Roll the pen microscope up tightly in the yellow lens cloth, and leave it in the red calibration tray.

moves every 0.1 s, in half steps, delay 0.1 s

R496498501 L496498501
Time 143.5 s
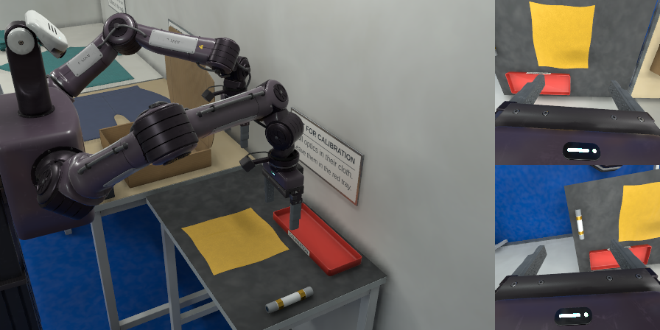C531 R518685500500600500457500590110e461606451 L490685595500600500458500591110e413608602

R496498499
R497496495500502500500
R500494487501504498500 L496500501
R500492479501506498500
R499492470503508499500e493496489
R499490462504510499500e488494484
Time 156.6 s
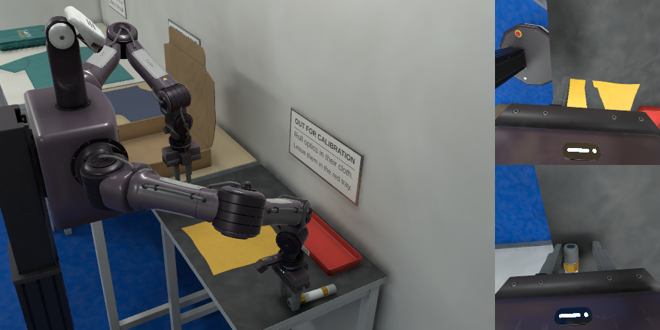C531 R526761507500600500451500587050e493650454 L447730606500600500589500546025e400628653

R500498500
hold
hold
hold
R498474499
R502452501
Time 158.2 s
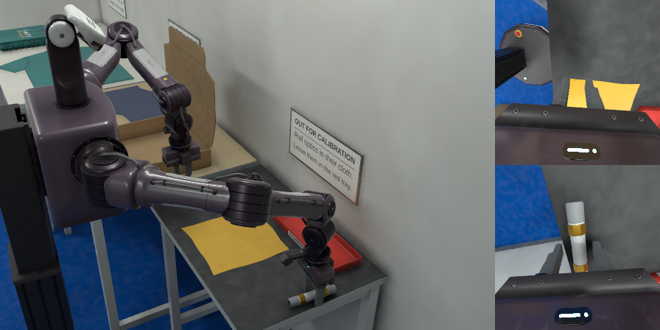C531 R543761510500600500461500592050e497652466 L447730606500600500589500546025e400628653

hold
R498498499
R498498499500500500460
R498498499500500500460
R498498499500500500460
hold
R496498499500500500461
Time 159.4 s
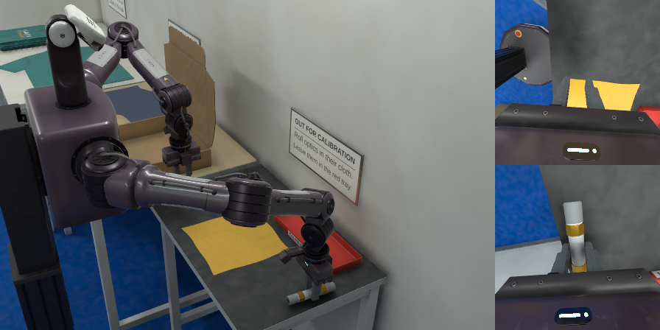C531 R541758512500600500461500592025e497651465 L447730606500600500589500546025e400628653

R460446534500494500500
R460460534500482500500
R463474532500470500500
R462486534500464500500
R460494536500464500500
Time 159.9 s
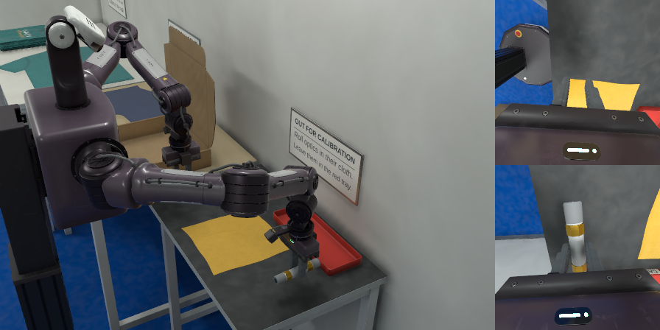C531 R532747521500600500446500584025e496644464 L447730606500600500589500546025e400628652

R455498536500464500500
R455498538500464500500
R455500538500462500500e505488531
R455500538500462500500
R457498537500464500500
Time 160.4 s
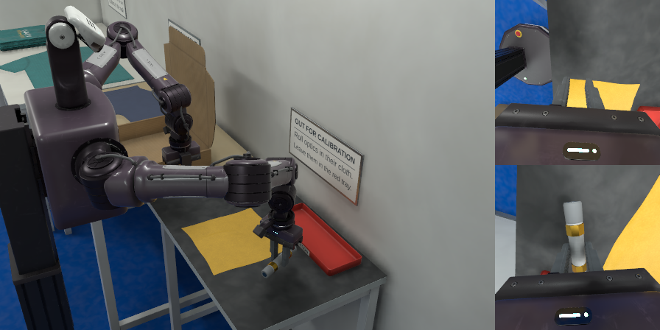C531 R520747531500600500419500559025e497642469 L447730606500600500589500546025e400628652

R457500537500464500500
R455502538500464500500
R455500538500464500500
R455500536500464500500
R455500536502464501500
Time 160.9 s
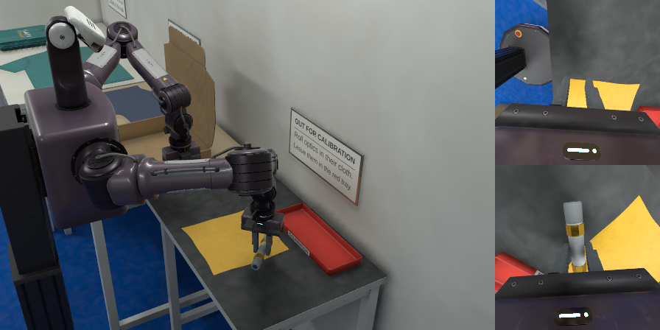C531 R508747542500600500404500527025e498641477 L447730606500600500589500546025e400628652

R455500538502462501500e500492542
R457500537500462500500
R457500537500464500500
R455500538500464500500
R455500536500464500500
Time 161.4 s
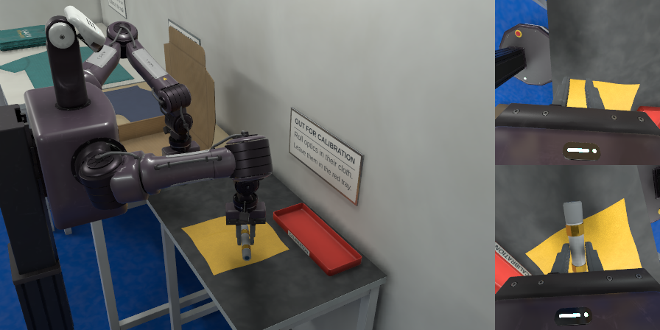C531 R496748553500600500400500491025e498640488 L447730606500600500589500546025e400628652

R458500535500464500500
R461502532500464500500
R463506531500466500500
R463514531500474500500
R463522531500484500500e490514545
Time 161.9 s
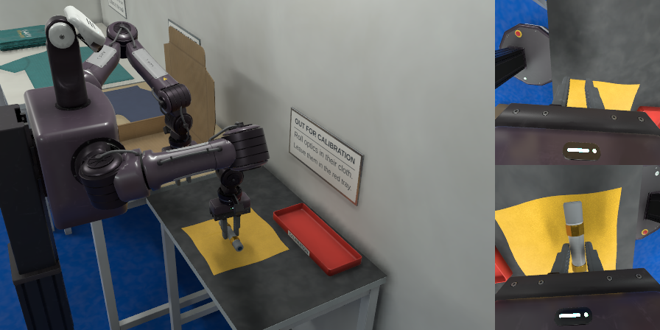C531 R485750563500600500409500459025e496640500 L447730606500600500589500546025e400628652

R466534529502492501500e488520546
R470544524
R481540513
R490528505
R496514501
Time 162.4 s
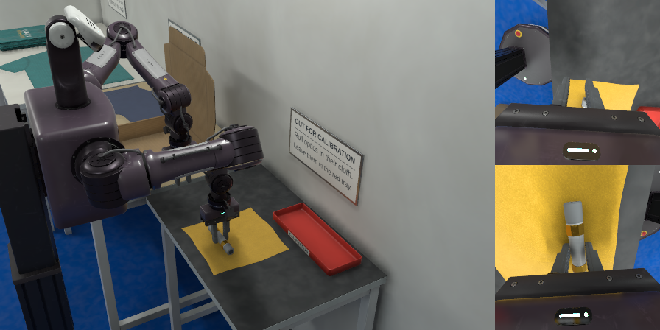C531 R478760570500600500411500454025e494646511 L447730606500600500589500546025e400628652

R499502497
hold
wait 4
R499500496
hold
hold
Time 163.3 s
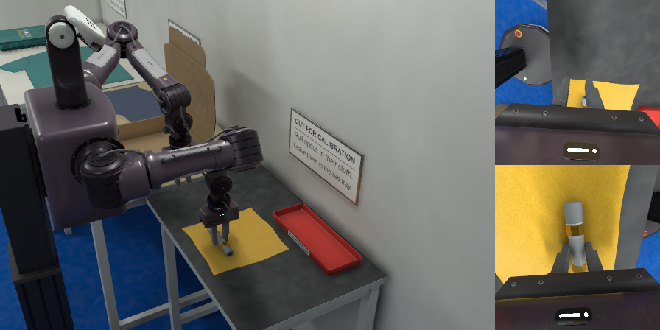C531 R477761570500600500411500454025e493648511 L447730606500600500589500546025e400628652

hold
R499500497500500500510
hold
hold
hold
hold
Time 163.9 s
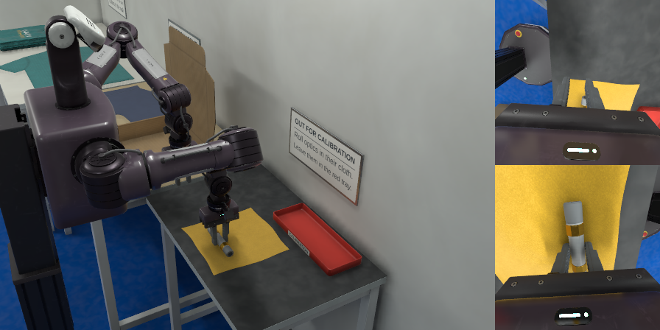C531 R477761569500600500411500454026e493648512 L447730606500600500589500546025e400628652

hold
R501486498 L499506491
R499464497 L503518478
R498450487 L506530466
R495450469 L507540456
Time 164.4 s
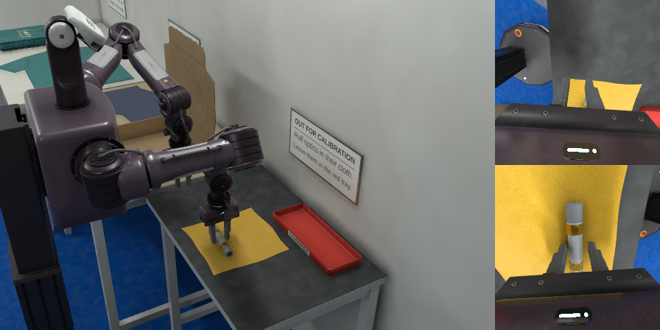C531 R477758569500600500411500454035e494646510 L447733604500600500589500546025e402629652

R494464446 L507546450
R491488426e513482445 L509546450
R489506415e512490441 L509546450
R489510413 L507546452
R488508423 L505540458500500500500
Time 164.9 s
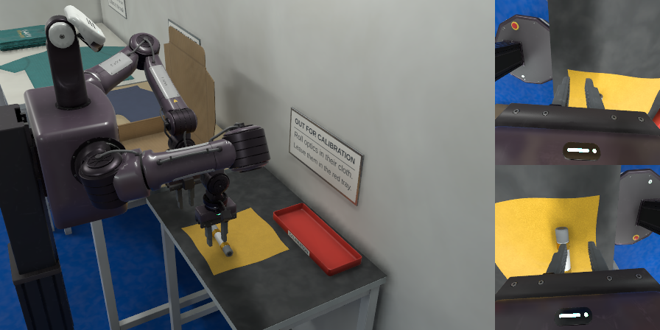C531 R476751554500600500411500454035e497639496 L450745592500600500589500546025e418636645

R489506440 L506530466
R493504462 L502518480
L499508491
L498500499
hold
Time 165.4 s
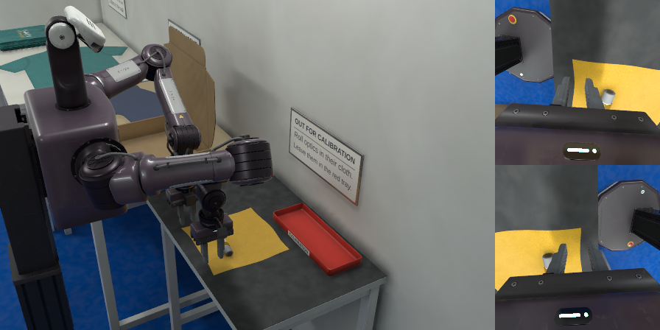C531 R474753540500600500411500454035e498640485 L451753584500600500589500546025e426642640

hold
hold
R501506498500500500491 L498506499
R500514500e503520497 L498514499
R498520499e503528497 L498520499
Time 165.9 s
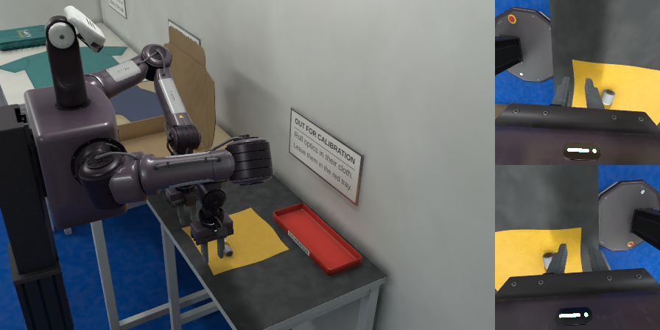C531 R474753540500600500411500454035e498640485 L451753584500600500589500546025e426642640

R498524499e502528501 L498524499e508512496
R498528499e503526503 L498526499e508514494
R498528499 L498528499e508518494
R498526499 L496528499e505526497
R499522497 L498522499e502526501
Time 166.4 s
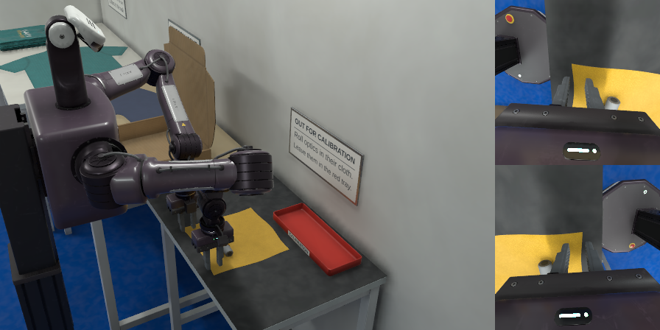C531 R474761540500600500411500454026e499648486 L451760584500600500589500546025e428646639

R498512499 L498512499e501518503
L498506499
hold
hold
R498506499499500502474 L500506500499500502475
R500506500e500514494
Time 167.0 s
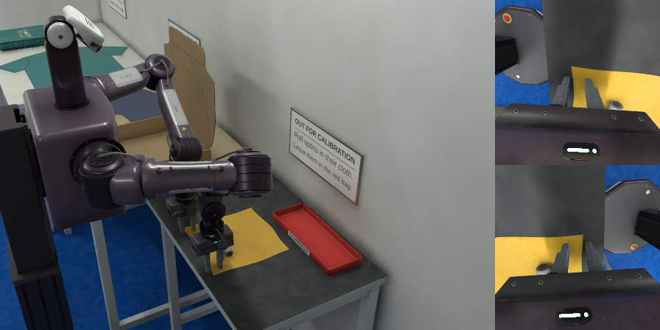C531 R474763540501600500411501454026e499649486 L451763584501600500589499546025e428649639

Re502522488 L502506501
R502506501
L504506501
R495506496
R497506497 L494506500
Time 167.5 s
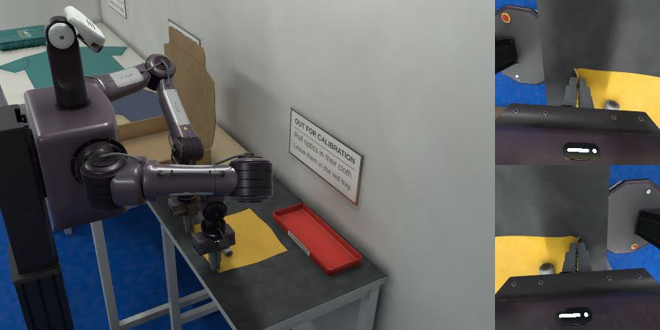C531 R475763541500600500411500454002e499651485 L453763585500600500589500546002e428649639

R499506497
L496506501
R501504498500500500500 L497504501
R502490501 L499490502
R502476501 L499476502
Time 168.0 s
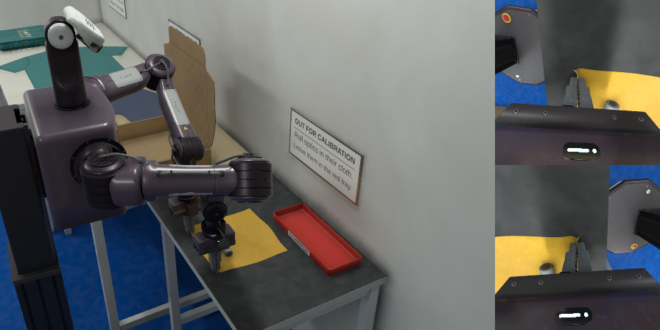C531 R475763541500600500411500454002e499651485 L453763585500600500589500546002e428649639

R500478500 L500478500
L498490499
hold
hold
hold
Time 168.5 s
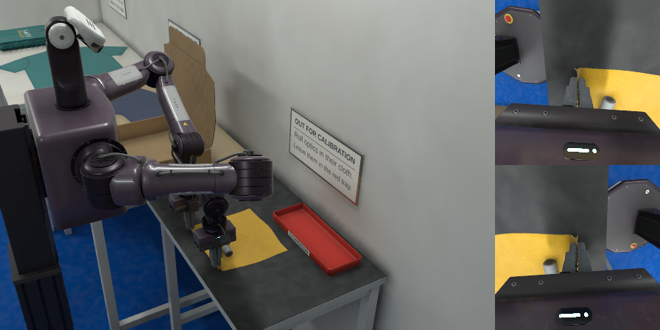C531 R476759541500600500411500454002e499649484 L453759585500600500589500546002e427647640

hold
hold
hold
R497500501
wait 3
R509484505 L511486505
R522470511 L524472512
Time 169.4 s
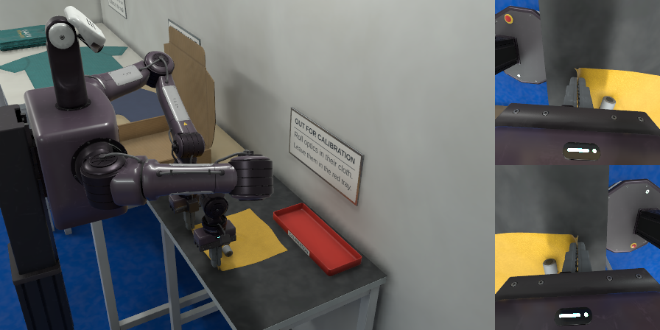C531 R476759542500600500411500454002e499649484 L453759585499600500589501546002e427647640

R531470516496500505500 L530468518497500503500
R536476518495500509500 L536474519495500509500e501480498
R538484520494500513500 L540484521494500513500e509488490
R540492521491500516500 L538492520493500517500e514498488
R536500519490500520500 L534502519490500520500e520508481
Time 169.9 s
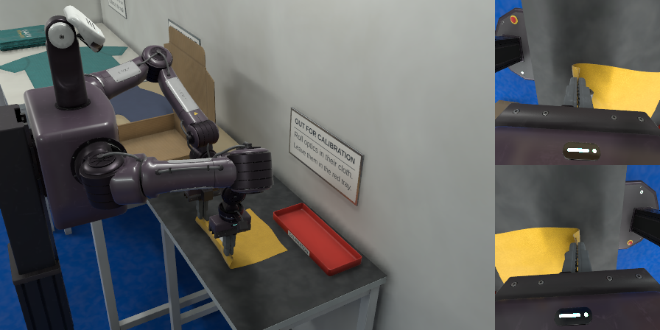C531 R486753546492600496412491454002e499645486 L463753590492600496588509546002e427643640

R531508516490500520500 L533508516490500520500
R526514512490500520500 L527512513490500518500
R522516511490500518500 L522514511490500518500
R516516509491500514500 L514518509491500514500
R511516505495500511500 L511518505495500511500
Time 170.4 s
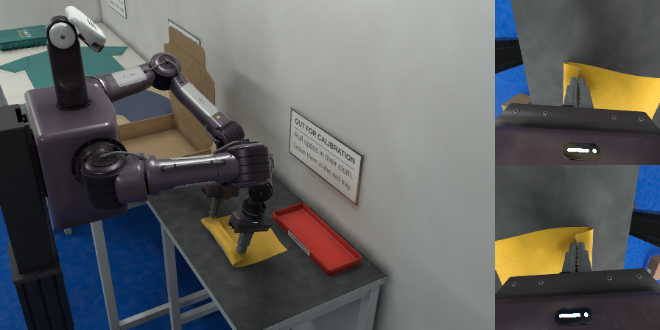C531 R494756551473595486415470456002e498649497 L472756595474596486585530544002e433646633

R505508504 L505510504498500508500
R500502500
R499500497500500500500
hold
hold
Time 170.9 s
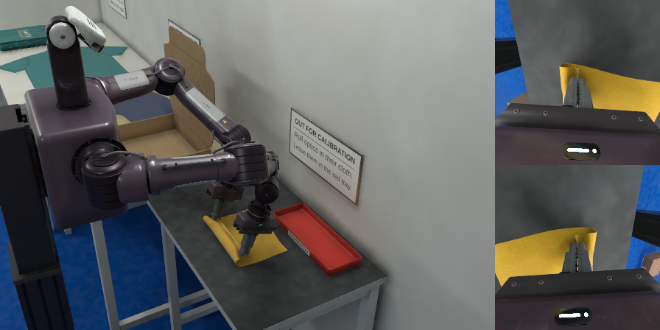C531 R496758552470594485417466457002e497651502 L473758595469594484583534543002e436649630

R498498499
hold
hold
R496498499500500500522 L498498499500500500522
hold
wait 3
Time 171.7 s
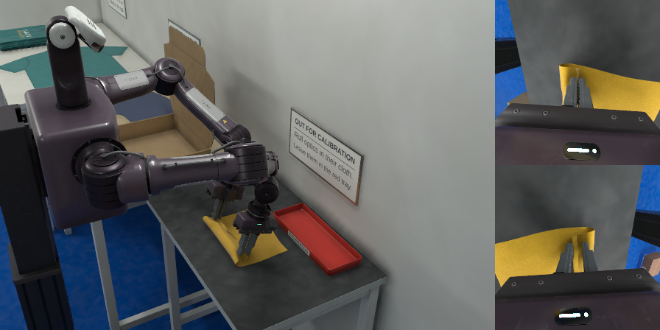C531 R495758552470594485417466457022e497651502 L473758595469594484583534543006e436649630

hold
R498498499 L498498499501500498500
R506486502503500490500 L503486503505500489500
R515470507511500478500 L512468508511500478500
R520462510515500471500 L520462510515500473500
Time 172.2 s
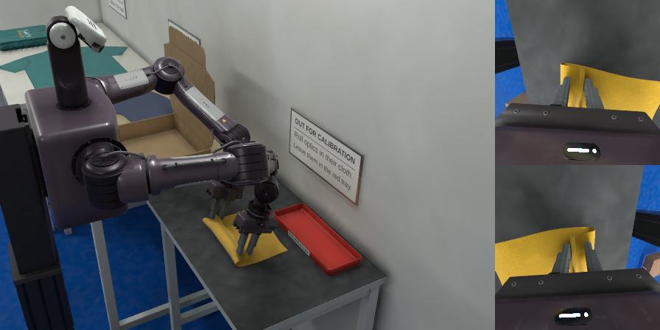C531 R496757552472595485416469456024e497650501 L474757596473595486585531544024e435648631

R527464513515500471500 L527466515515500473500
R545478522511500478500 L545478522511500478500
R563494534506500487500 L565494535507500485500e514492483
R575504542505500491500 L576506540505500489500
R579510541505500489500 L579510541505500491500
